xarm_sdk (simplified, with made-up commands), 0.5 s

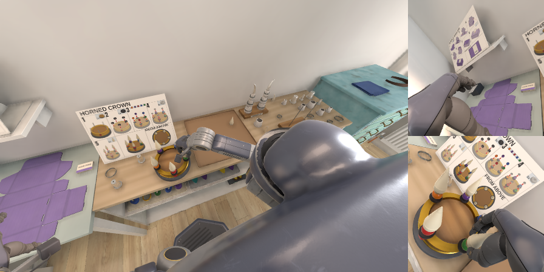R 430 -181 110, 0 1 -100, 98 18 0, 19, tips 14 29 125, 24 63 125, 6 63 125, -10 42 56, -22 42 51. L 400 328 264, 54 17 -83, -79 -24 -56, 96, tips 15 12 123, 21 -106 124, 4 -106 125, -13 -107 122, -28 -104 102. Base. Head -37 52. Camera 92 -47 696, 50 -37 -78, -60 -80 0
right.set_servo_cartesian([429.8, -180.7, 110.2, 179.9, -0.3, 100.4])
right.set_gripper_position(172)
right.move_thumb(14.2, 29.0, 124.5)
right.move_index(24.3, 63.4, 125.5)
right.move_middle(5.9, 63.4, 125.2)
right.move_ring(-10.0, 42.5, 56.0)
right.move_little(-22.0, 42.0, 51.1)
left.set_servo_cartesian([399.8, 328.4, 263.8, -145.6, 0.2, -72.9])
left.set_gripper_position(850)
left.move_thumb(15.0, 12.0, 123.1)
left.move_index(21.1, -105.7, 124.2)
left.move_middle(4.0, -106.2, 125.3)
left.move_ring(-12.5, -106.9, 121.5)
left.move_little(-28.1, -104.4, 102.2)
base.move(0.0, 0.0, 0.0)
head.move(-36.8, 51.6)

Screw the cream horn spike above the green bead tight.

right.set_servo_cartesian([430.1, -181.3, 109.8, 180.2, 0.0, 60.3])
right.set_gripper_position(43)
right.move_thumb(15.8, 34.4, 122.7)
right.move_index(23.2, 61.0, 124.4)
right.move_middle(5.9, 60.9, 124.1)
right.move_ring(-10.0, 43.2, 55.2)
right.move_little(-21.4, 41.3, 50.7)
left.set_servo_cartesian([400.1, 329.0, 263.6, -145.6, 0.2, -72.9])
